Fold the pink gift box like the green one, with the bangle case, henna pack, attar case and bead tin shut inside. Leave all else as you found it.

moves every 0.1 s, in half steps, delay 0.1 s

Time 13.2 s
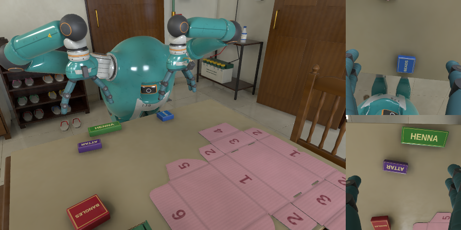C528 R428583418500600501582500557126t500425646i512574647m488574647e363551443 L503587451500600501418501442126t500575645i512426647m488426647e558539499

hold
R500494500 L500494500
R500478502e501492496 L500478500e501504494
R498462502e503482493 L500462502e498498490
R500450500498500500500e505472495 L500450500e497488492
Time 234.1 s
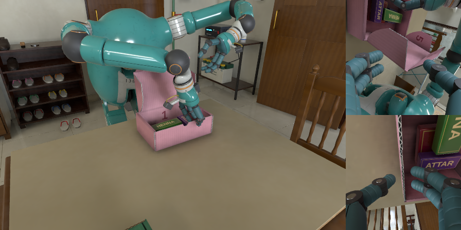C528 R517599423528592527450490586023t500479645i512519646m488520647e428538423 L528561467428555458465419453060t500539646i512462646m488462647e579518565

R433466467514526510500 L482460499521476494500
R409482457521534513500 L480464500521476494500
R398490453523538512500 L477468498522476496500
R396492454523540514500 L473474495520476498500e492472487
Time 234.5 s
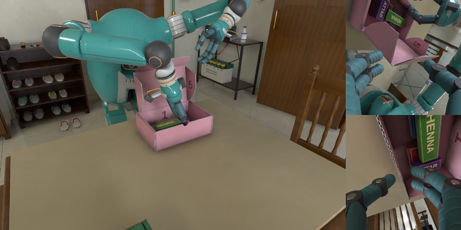C528 R502593416528591532470477592023t500479645i512520646m488520647e416534419 L524553467439565456471429436060t500539646i512462646m488462647e578514566

R396494454523540514500 L469480495521476502500e493474483
R398496464523540512500 L465486496521476504500e494478479
R401500479524540510500 L462494495521476506500
R406512507526540510500 L458498493521476506500
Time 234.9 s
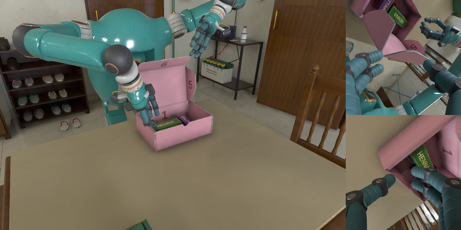C528 R480591407530587538501460592023t500479645i512520646m488520647e397533418 L517549466446571456485440422060t500539646i512462646m488462647e576509562

R410520530525538506500e396492519 L458500493520476509500
R414526552525538502500e389492528 L459500495520476509500
R421530569526540499500 L459498495520476509500e490480467
R431534581526540497500 L459498495520476509500e489484463
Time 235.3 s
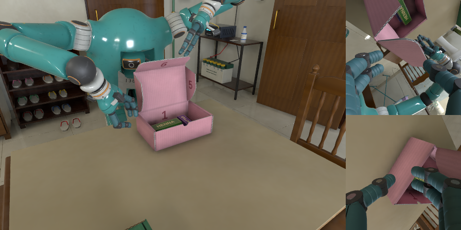C528 R461595415540581543528444578023t500479645i512520646m488520647e375532421 L508549465449575458503452412060t500539646i512462646m488462647e574504556

R441536590526538495500 L459500495522476508500e489482463
R458530595525538493500 L458498493520476509500e489482461
R477532596525540491500 L458500493520476509500e487484460
R505530586524540488500 L460502493520476511500e485484462
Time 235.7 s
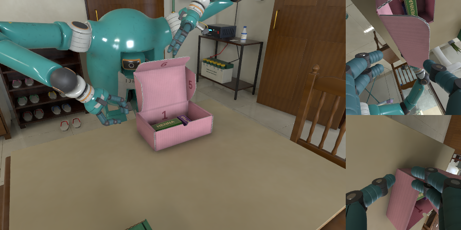C528 R450602435556570543545430555023t500479645i512520646m488520647e354532432 L499549464452578460521466408060t500539646i512462646m488462647e572500548

R536526575522540486500 L462504491518476511500e487488462
R564520562520538484500 L463510486517476513500e489492461
R585518552520536484500 L467514484515476516500
R588514539516532485500 L473514485513480514500
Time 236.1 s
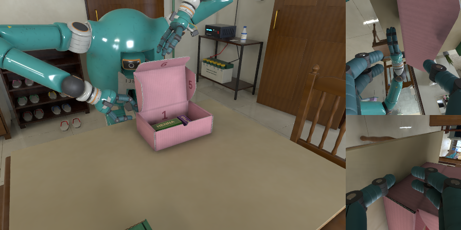C528 R460607450574557534550418529023t500479645i512520646m488520647e350535434 L491550461452579462540481410060t500539646i512462646m488462647e569497540

R580508528510524490500 L479512487508486511500
R568504518507514493500 L489506494505490507500
R560504507 L496502499
R543504502
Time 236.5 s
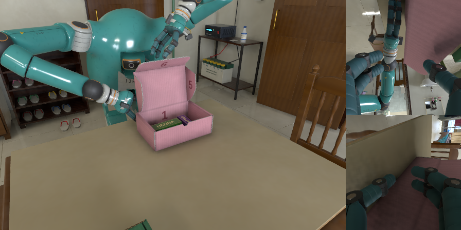C528 R476609455583550527547413515023t500479645i512520646m488520647e365539425 L487552459451579462550490414060t500539646i512462646m488462647e567496535

L500500500
hold
hold
R500498500
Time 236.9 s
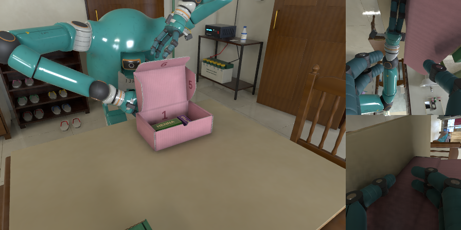C528 R480610455583550527547413515023t500479645i512520646m488520647e372539422 L487552459451578462550490414060t500539646i512462646m488462647e567496535

hold
hold
R500502498 L506510489
R501502496 L512518476
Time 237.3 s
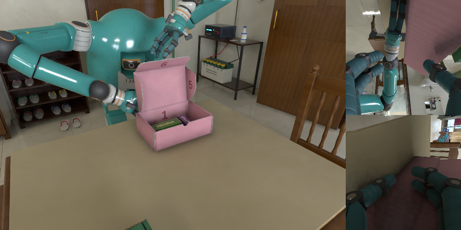C528 R480609455583550527547413515023t500479645i512520646m488520647e372539422 L487553459451578462550490414060t500539646i512462646m488462647e567496535

R501500494 L518522466502500498500
R501500494 L520524464
R501502494 L522526464501500496500
R501502494 L520526464501500496500
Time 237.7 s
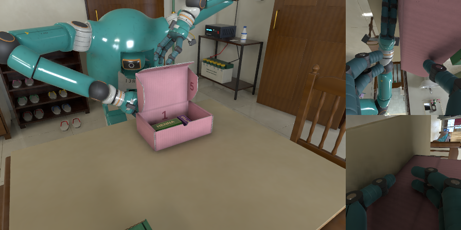C528 R481609454583550527547413515023t500479645i512520646m488520647e372539422 L491557452452579463549490414060t500539645i512462646m488462647e567498531

R501500496 L520528464503498495500
L520532464
L518534466503500495500
L517536471503500495500
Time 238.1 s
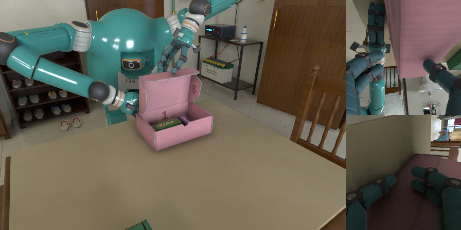C528 R481610453583550527547413515023t500479645i512520646m488520647e371540422 L495564444454581464549489414060t500539645i512462646m488462647e566501525

L515538471503498495500
L515540471503498495500e489508472
L515540473505498495500
L514540475509500496500
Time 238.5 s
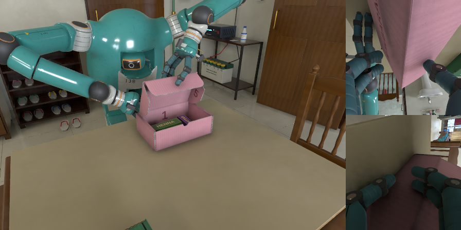C528 R481610453583550527547413515023t500479645i512520646m488520647e371540422 L499572438458584466549490414060t500539645i512462646m488462647e565504519

L512544476516500499500
L512546476523500502500
L510546478529500503500
L509546480533500504500
